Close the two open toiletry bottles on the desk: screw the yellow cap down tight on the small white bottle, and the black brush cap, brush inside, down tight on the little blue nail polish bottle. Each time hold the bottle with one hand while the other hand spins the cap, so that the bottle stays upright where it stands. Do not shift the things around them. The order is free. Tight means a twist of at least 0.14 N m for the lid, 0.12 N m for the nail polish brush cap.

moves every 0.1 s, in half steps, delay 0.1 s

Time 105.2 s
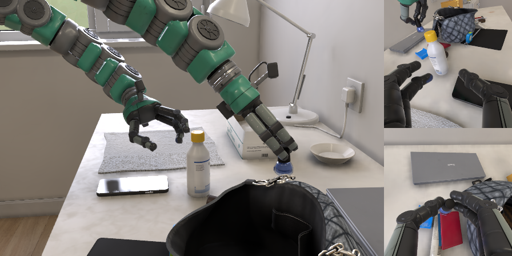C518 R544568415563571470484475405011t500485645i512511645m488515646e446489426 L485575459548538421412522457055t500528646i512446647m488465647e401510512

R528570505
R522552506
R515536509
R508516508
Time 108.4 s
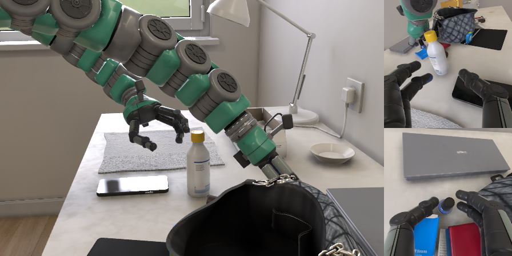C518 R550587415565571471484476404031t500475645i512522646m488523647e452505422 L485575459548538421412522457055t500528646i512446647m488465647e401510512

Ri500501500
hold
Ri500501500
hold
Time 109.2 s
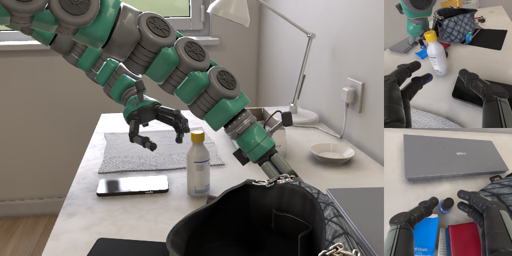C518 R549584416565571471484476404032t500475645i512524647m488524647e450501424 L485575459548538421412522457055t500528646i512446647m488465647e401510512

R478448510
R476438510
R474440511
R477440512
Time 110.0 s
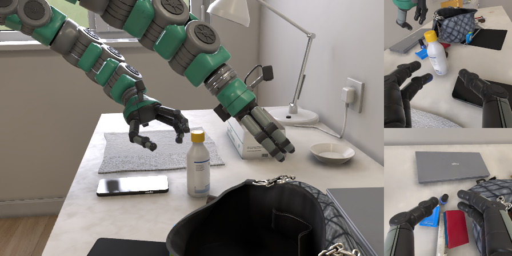C518 R541564420565571472484476404032t500475645i512524647m488524647e441483431 L485575459548538421412522457055t500528646i512446647m488465647e401510512

hold
hold
hold
hold
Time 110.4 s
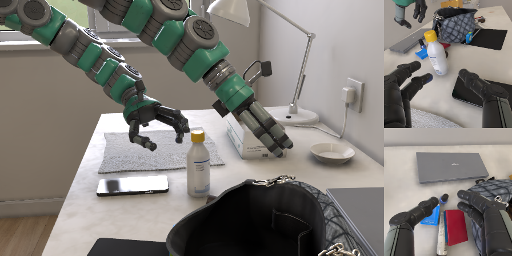C518 R540564420565571471484476404032t500475645i512524647m488524647e441483431 L485575459548538421412522457055t500528646i512446647m488465647e401510512

hold
hold
hold
hold
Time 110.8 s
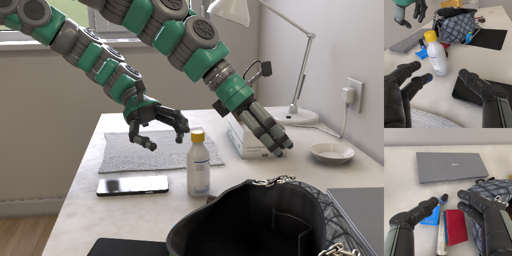C518 R540564420565571471484476404032t500475645i512524647m488524647e441483431 L485575459548538421412522457055t500528646i512446647m488465647e401510512

hold
hold
hold
hold
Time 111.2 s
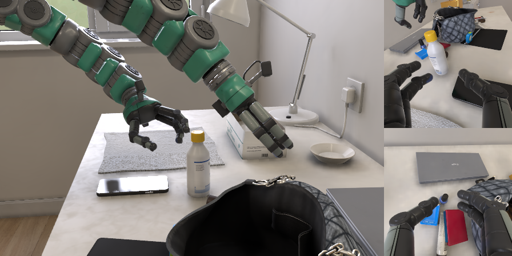C518 R540564420565571471484476404032t500475645i512524647m488524647e441483431 L485575459548538421412522457055t500528646i512446647m488465647e401510512

hold
hold
hold
hold
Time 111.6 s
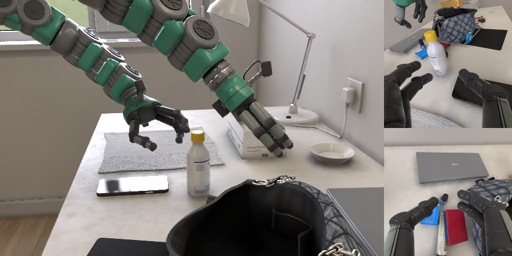C518 R540564420565571471484476404032t500475645i512524647m488524647e441483431 L485575459548538421412522457055t500528646i512446647m488465647e401510512

done
